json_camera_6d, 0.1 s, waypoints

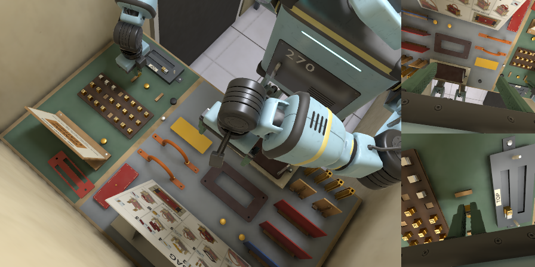R -226 -224 1194, -5 33 94, 64 -72 28, 10. L 53 26 766, -9 36 93, -78 -60 16, 110. Base. Camera 1115, 9 -36 -93
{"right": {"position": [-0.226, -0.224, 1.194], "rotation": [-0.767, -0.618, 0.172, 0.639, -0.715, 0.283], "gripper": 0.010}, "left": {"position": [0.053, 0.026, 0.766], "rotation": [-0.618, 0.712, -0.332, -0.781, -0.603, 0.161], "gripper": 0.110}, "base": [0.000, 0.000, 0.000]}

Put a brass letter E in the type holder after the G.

{"right": {"position": [-0.186, -0.248, 1.207], "rotation": [-0.766, -0.618, 0.176, 0.638, -0.696, 0.331], "gripper": 0.000}, "left": {"position": [0.053, 0.026, 0.766], "rotation": [-0.618, 0.712, -0.333, -0.781, -0.603, 0.161], "gripper": 0.110}, "base": [-0.001, 0.000, 0.000]}
